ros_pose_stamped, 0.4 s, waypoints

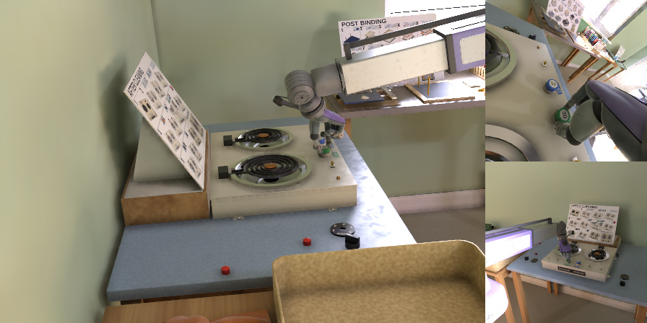R 679 -31 85, -1 0 -100, -64 -77 1, 7, tips 15 28 122, 15 67 123, 7 32 70, -8 29 64, -17 31 57. Base. Camera 732 1395 662, 11 -91 -39, -99 -9 -8
pose: {position: {x: 0.6791, y: -0.0313, z: 0.0847}, orientation: {x: 0.940, y: -0.342, z: -0.005, w: 0.002}}
gripper: {position: 0.0069}
thumb: {thumb_x: 0.0154, thumb_y: 0.0275, thumb_z: 0.1215}
index: {index_x: 0.0151, index_y: 0.0668, index_z: 0.1228}
middle: {middle_x: 0.0071, middle_y: 0.0322, middle_z: 0.0699}
ring: {ring_x: -0.0078, ring_y: 0.0291, ring_z: 0.0640}
little: {little_x: -0.0170, little_y: 0.0314, little_z: 0.0565}
base: {forward: 0.0000, left: 0.0000, turn_left: 0.000}

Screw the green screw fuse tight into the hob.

pose: {position: {x: 0.6791, y: -0.0317, z: 0.0849}, orientation: {x: 0.965, y: -0.263, z: 0.002, w: -0.001}}
gripper: {position: 0.0079}
thumb: {thumb_x: 0.0159, thumb_y: 0.0265, thumb_z: 0.1215}
index: {index_x: 0.0150, index_y: 0.0682, index_z: 0.1227}
middle: {middle_x: 0.0070, middle_y: 0.0321, middle_z: 0.0703}
little: {little_x: -0.0165, little_y: 0.0313, little_z: 0.0574}
base: {forward: 0.0001, left: -0.0001, turn_left: 0.000}
